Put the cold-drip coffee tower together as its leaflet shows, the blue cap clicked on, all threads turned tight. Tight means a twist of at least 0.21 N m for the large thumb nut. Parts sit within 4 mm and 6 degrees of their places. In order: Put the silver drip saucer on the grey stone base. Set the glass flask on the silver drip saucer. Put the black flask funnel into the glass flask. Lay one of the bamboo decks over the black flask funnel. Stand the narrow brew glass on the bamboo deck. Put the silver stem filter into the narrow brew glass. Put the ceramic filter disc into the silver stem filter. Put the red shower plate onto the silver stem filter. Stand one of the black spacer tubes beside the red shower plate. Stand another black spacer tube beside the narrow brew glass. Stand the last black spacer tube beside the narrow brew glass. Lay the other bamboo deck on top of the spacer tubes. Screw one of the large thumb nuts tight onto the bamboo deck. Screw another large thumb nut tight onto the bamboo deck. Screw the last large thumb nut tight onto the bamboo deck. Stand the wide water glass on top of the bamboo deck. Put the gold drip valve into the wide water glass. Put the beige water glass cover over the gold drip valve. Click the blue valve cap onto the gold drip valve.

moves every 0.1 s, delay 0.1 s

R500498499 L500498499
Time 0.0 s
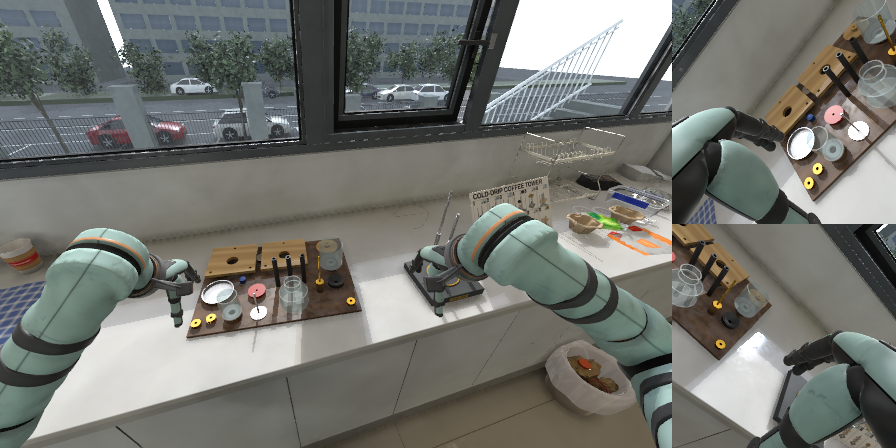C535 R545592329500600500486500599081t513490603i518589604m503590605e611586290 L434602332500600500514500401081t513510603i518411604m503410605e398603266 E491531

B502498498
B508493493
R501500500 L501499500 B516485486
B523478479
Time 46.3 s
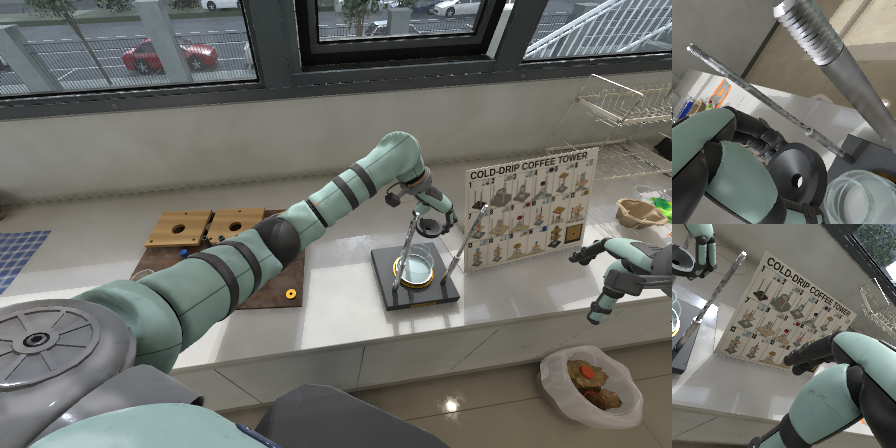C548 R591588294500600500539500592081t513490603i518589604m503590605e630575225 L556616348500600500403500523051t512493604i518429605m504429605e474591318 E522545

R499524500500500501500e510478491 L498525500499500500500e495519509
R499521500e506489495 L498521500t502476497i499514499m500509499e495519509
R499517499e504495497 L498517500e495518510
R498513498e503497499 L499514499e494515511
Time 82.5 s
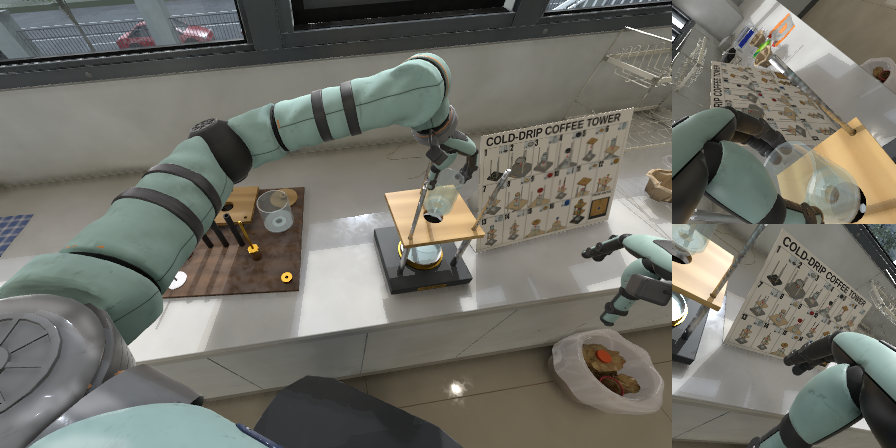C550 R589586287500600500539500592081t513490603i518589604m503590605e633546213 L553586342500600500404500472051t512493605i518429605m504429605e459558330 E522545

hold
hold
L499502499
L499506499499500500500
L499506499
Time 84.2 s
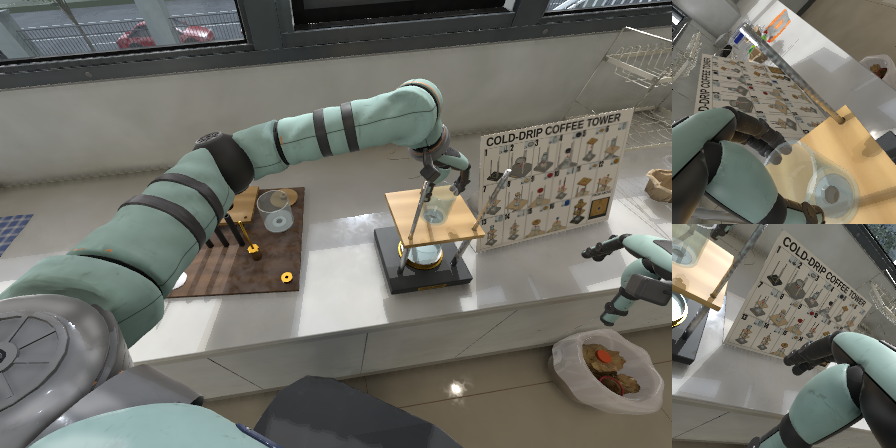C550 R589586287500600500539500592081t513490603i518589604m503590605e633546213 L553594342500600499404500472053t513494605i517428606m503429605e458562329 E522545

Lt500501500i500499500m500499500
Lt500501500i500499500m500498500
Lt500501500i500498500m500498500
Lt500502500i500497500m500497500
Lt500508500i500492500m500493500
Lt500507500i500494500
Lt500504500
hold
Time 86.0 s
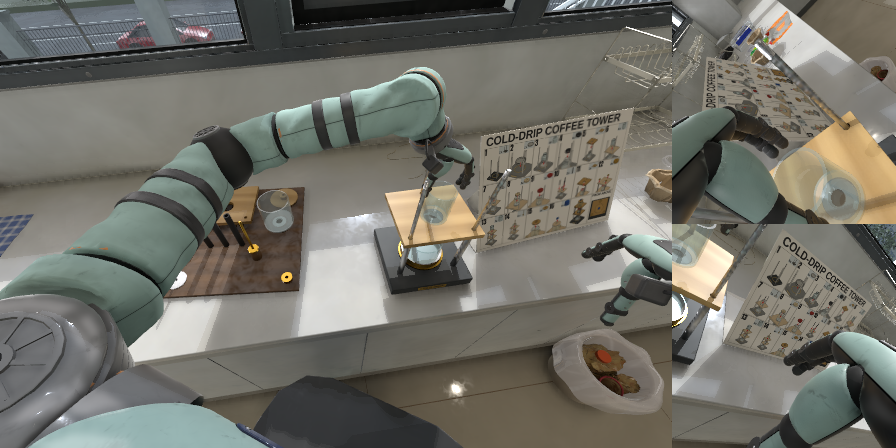C550 R589586287500600500539500592081t513490603i518589604m503590605e633546213 L553590342500600499404500472068t513501605i518420606m503420605e459560330 E522545

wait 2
Lt500501500i500499500m500505499
Lt500504500i498495500m500522493
Lt500507499i496492499m501539475
Lt500508499i496493498m502536462
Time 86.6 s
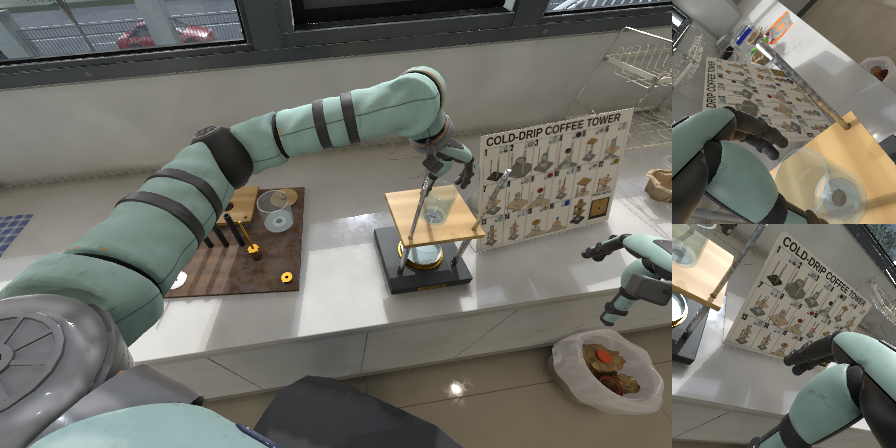C550 R589586287500600500539500592081t513490603i518589604m503590605e633546213 L553590342500600499404500472067t513502605i517418606m503427604e459560330 E522545

Lm502522465
hold
Lm500501493
Lm500500498
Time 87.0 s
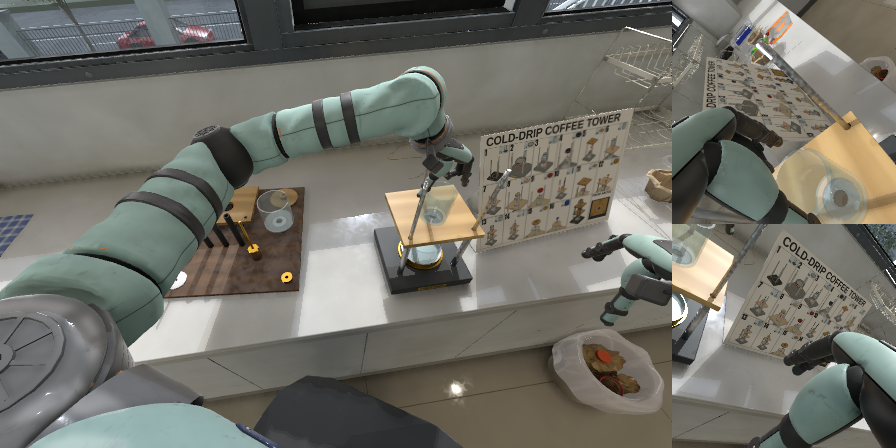C550 R589586287500600500539500592081t513490603i518589604m503590605e633546213 L553590342500600499404500472059t513510603i513414605m505463565e459560330 E522545

hold
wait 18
L498497499t500498501i499501500
L493491499500501500500t500491500i499506499
L485485500t500487496i499511491
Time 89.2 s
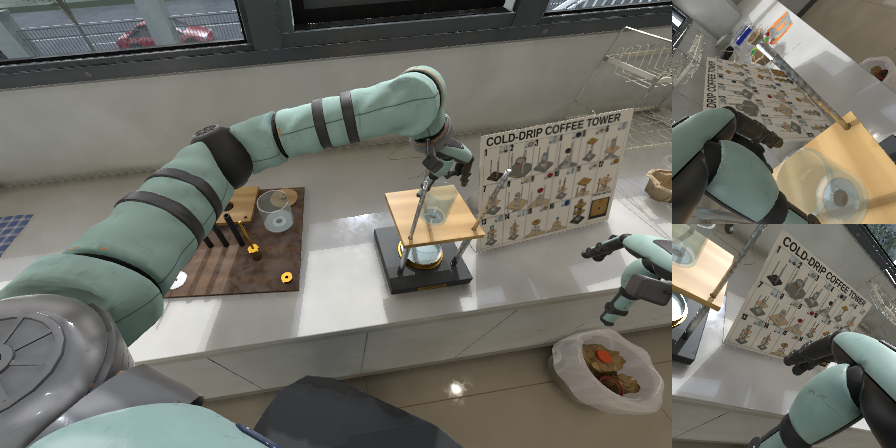C550 R589586287500600500539500592081t513490603i518589604m503590605e633546213 L553590342500600499404500472057t513510604i513416606m505463563e459560330 E522545

L470486502500503500500t500488494
L456491503500505499500i501509487
L448496504500505499500t501498493i501509492
L446500504500506500500i501510496
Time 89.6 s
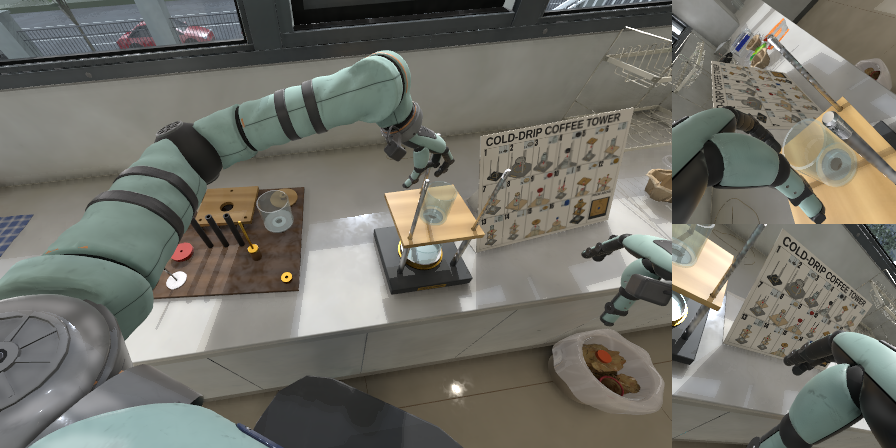C550 R589586287499600500539500592081t513490603i518589604m503590605e633546213 L539585343501600500403501477030t517489604i513430594m505463563e447558330 E522545

L446502504500506500500i501510499
L446502504500506500500t499502488i501505500
L447502504499506500500t500494492i501505500
L447502503499506500500t501490495i501504500
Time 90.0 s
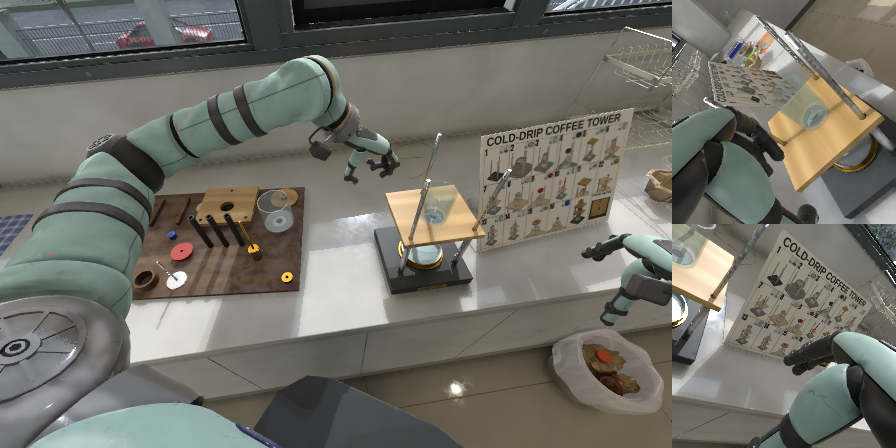C550 R589586287499600500539500592081t513490603i518589604m503590605e633546213 L515586346502600500401502485029t513493595i514440592m505463563e425559326 E522545

L446503504500506500500t501490497i500504500
L446503504500506500500t501491499
L447502504499505500500t500498499i500502499
L447503503499505500500t500497499i501507497m500500498
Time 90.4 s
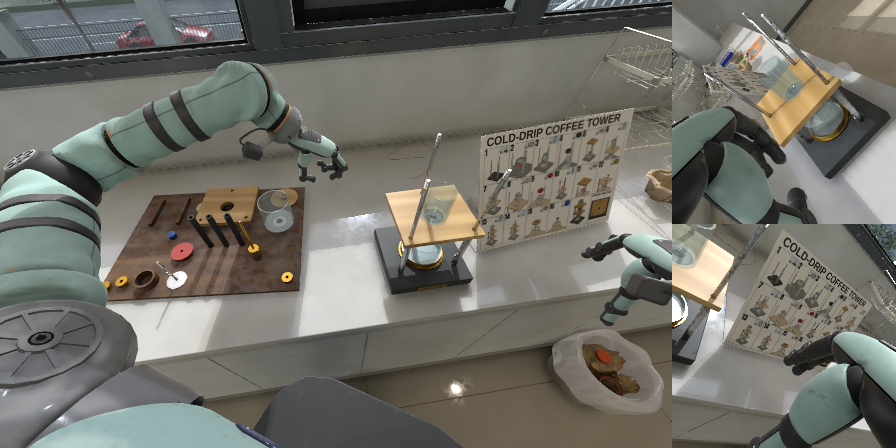C550 R589586287500600500539500592081t513490603i518589604m503590605e634546213 L492588348503600500400503494015t514481591i514444592m505463563e406558317 E522545

L447504502500505500500t499500500i500500499m500500499
L447505501500504500500t501497500i500499500
L447506500t500499500i500499501m500500501
L447508498500499500500t501494498i501506498m500500499
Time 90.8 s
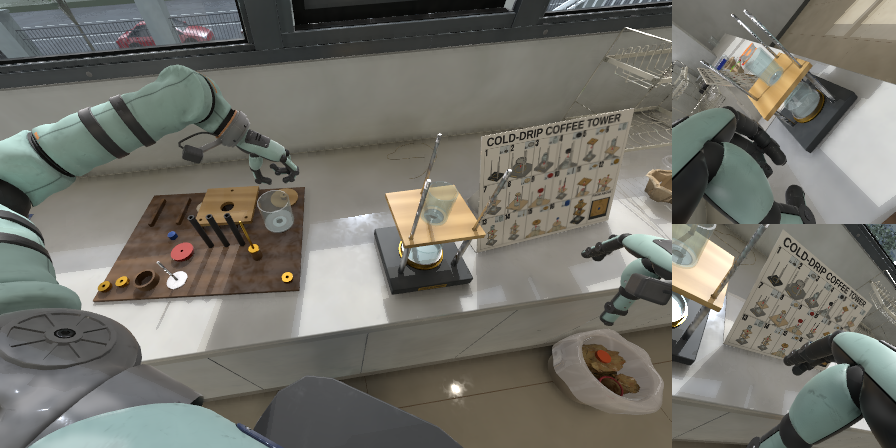C550 R589586287500600500539500592081t513490603i518589604m503590605e634546213 L469590349504600500400504500013t514479590i515445591m505463562e392554305 E522545

L448511495500497500500t500499500i500500501m500500501
L449513492500495500500t500499501i499497501e484476468
L456512491500494500500e488482472
L464512491499494501500e489500478
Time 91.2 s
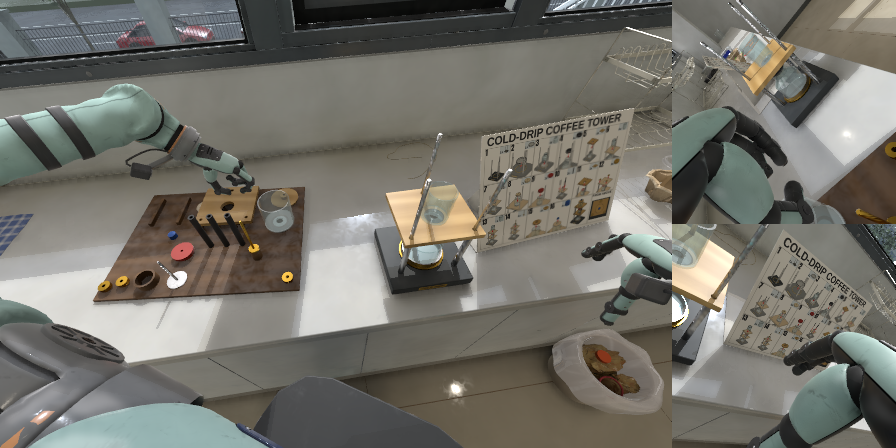C550 R589586287500600500539500592081t513490603i518589604m503590605e634546213 L447596348505600501400505494010t514477590i515445591m505463562e383543290 E522545

L466512491499493501500e486517476
L460515488500490500500e483528468
L455519485500487500500e484529462
L454521482500485500500e486525458
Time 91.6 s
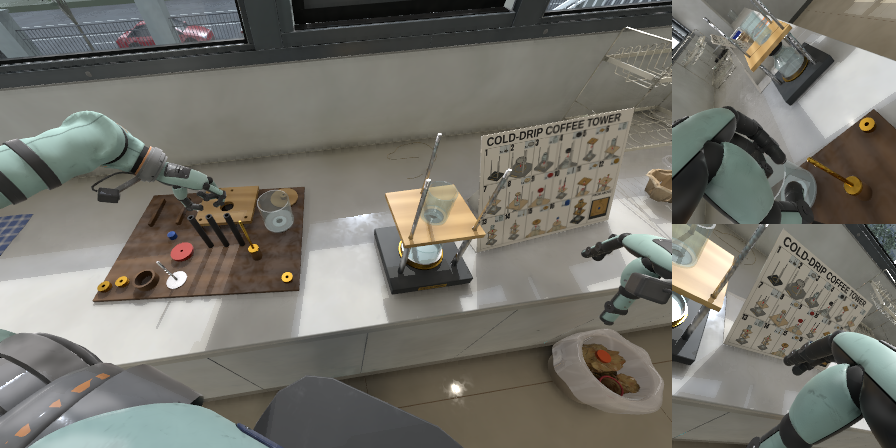C550 R589586288500600500539500592081t513490603i518589604m503590605e634546213 L430602344506600501402506481011t514477591i514444592m505463563e376549278 E522545

L455522481500483500500
L455522481500483500500
L456523481500484501500
L459521483500484501500
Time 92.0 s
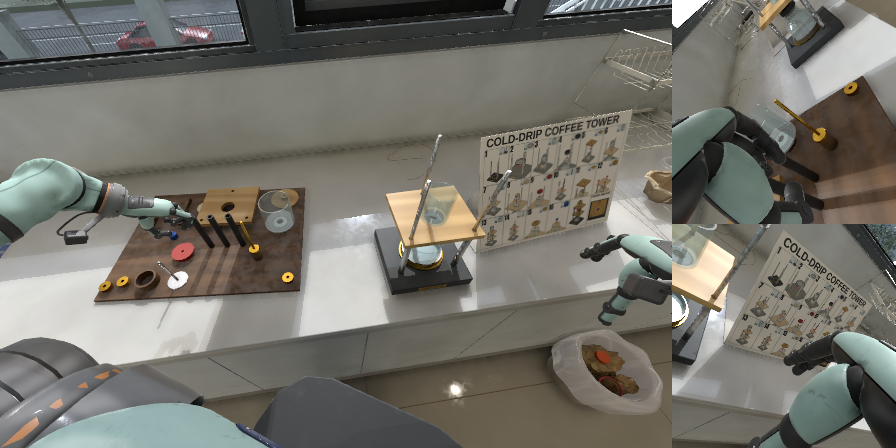C550 R589586288500600500539500592081t513490603i518589604m503590605e634546214 L411613337506600503409507458011t514477591i514444592m505463563e372560261 E522545

L463519484500485500500
L472514487500489500500
L483508492500494501500
L492503496500497501500
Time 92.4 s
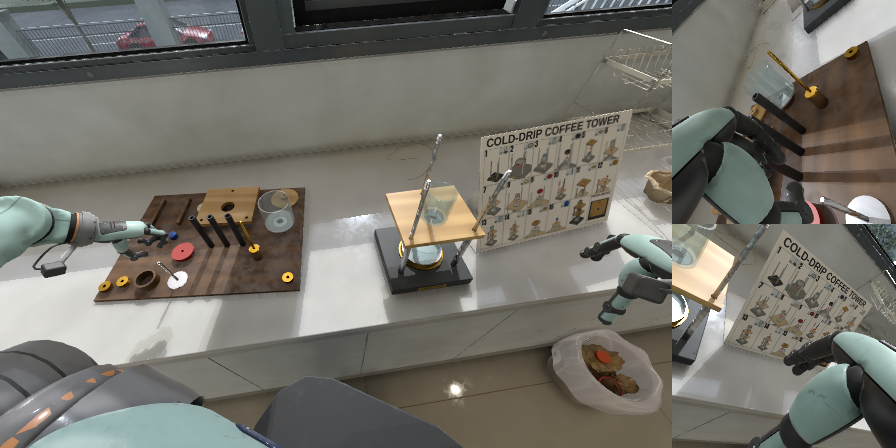C550 R589586288500600500539500592081t513490603i518589604m503590605e634546214 L396621332506600504419507442011t514477591i514444592m505463563e372566248 E522545

hold
hold
hold
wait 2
L502497498
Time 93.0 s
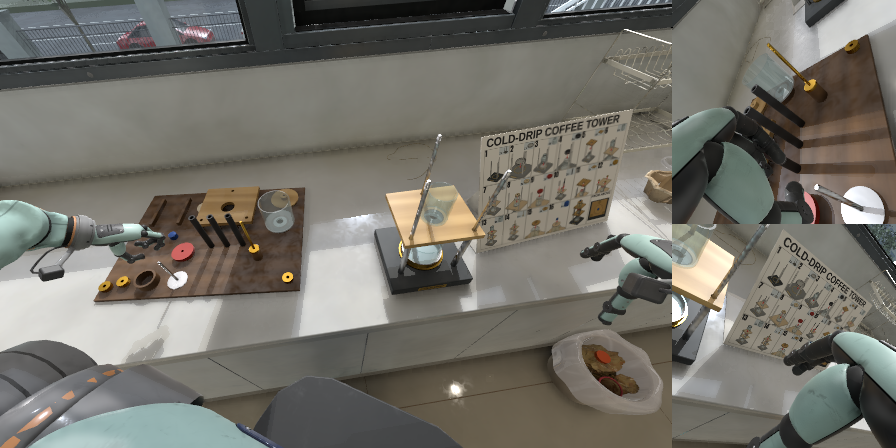C550 R589586288500600500539500592081t513490603i518589604m503590605e634546214 L395622331505600504420506440011t514477591i514444592m505463563e372567246 E522545

hold
L501498499
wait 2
L500504499
L500510499
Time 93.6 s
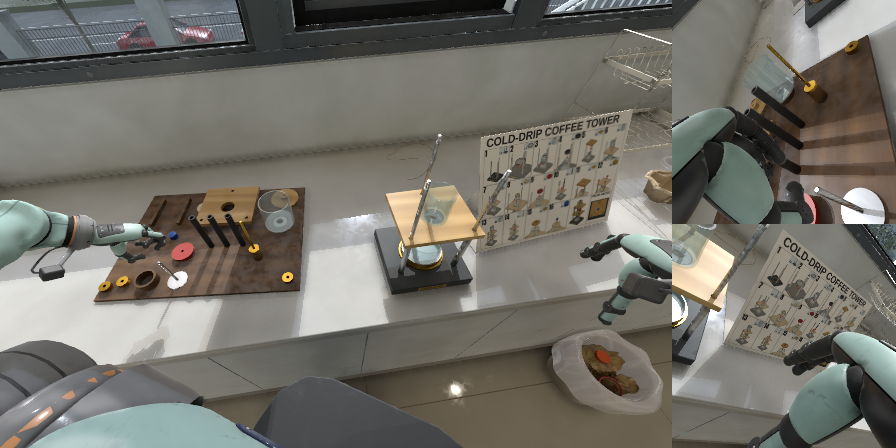C550 R589586288500600500539500592081t513490603i518589604m503590605e634546214 L395622331505600504420506440011t514477591i514444592m505463563e372567246 E522545

L500513499
L500515499
L501514499
L501511499e501505500
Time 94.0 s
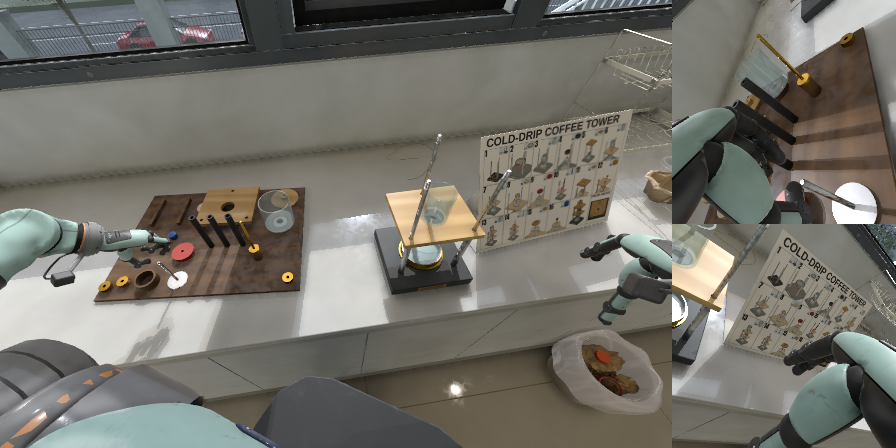C550 R589586288500600500539500592081t513490603i518589604m503590605e634546214 L395628331505600504420506440011t514477591i514444592m505463563e372570247 E522545

L500508499e500502502
L500507499
L500503499
hold
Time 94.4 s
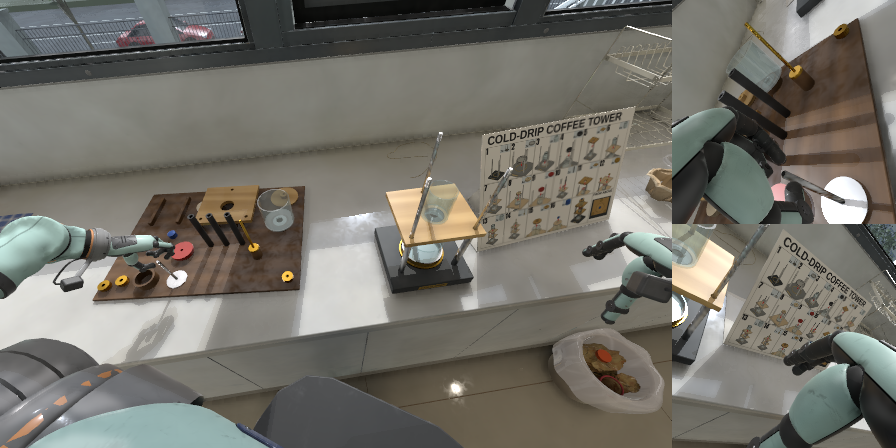C551 R589585288500600500539500592081t513490603i518589604m503590605e634546214 L395632331505600504420506440011t514477591i514444592m505463563e373572247 E522545

hold
hold
Lt501495499i501505500
hold
Lt500495500i500505500
